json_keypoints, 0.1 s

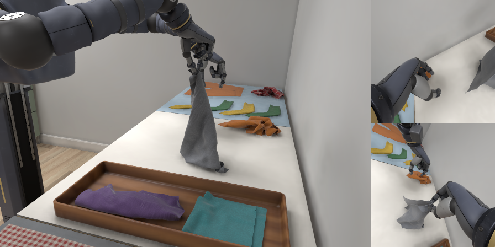R 595 15 282, 7 12 -99, 54 83 14, 0, tips 15 39 123, 16 54 124, 7 45 63, -10 43 56, -22 42 51. L 610 207 204, 6 -17 -98, -100 -7 -5, 29, tips 15 -16 124, 15 -77 125, 6 -43 74, -10 -40 66, -21 -39 59. Base. Camera 779 -746 401, -25 91 -34, 96 28 4
{"right": {"points": [586.5, 0.5, 401.3, 590.0, 6.4, 281.1, 600.8, 23.0, 283.8], "thumb": [14.6, 39.2, 123.0], "index": [16.4, 54.3, 124.0], "middle": [6.7, 45.2, 62.7], "ring": [-10.0, 42.6, 55.6], "little": [-22.0, 41.8, 50.8]}, "left": {"points": [602.1, 227.4, 321.9, 585.3, 205.3, 202.6, 633.9, 208.8, 205.1], "thumb": [14.6, -16.5, 124.3], "index": [14.9, -77.1, 125.3], "middle": [6.5, -43.4, 74.1], "ring": [-9.9, -40.1, 66.1], "little": [-21.4, -39.1, 59.3]}, "base": [0.0, 0.0, 0.000]}

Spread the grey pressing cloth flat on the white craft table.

{"right": {"points": [586.1, 2.4, 401.5, 589.5, 8.3, 281.3, 600.3, 24.9, 284.1], "thumb": [16.9, 51.9, 118.1], "index": [18.5, 41.9, 118.8], "middle": [6.6, 44.5, 63.4], "ring": [-10.5, 42.4, 55.8], "little": [-21.6, 41.8, 50.7]}, "left": {"points": [602.0, 229.3, 321.7, 585.2, 207.1, 202.4, 634.0, 210.6, 204.9], "thumb": [14.7, -16.2, 124.3], "index": [14.8, -77.6, 125.3], "middle": [6.4, -43.3, 74.1], "ring": [-10.0, -40.2, 66.2], "little": [-21.4, -39.2, 59.8]}, "base": [0.0, 0.0, -0.001]}
